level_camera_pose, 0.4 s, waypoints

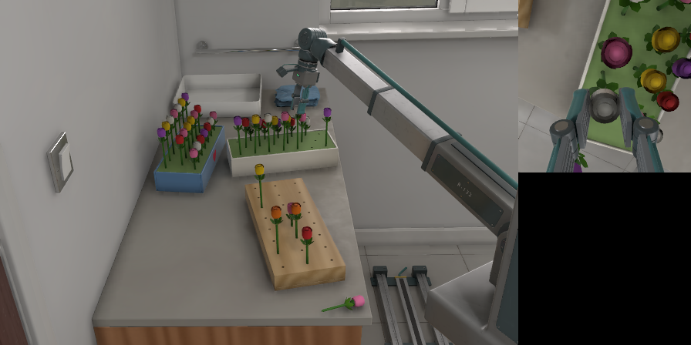R 105 762 1771, -21 97 -9, -50 -2 86, 25. Base. Camera 983, -2 49 87, 100 3 0
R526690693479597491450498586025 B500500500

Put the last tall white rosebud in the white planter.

R526695693479597491450498586023
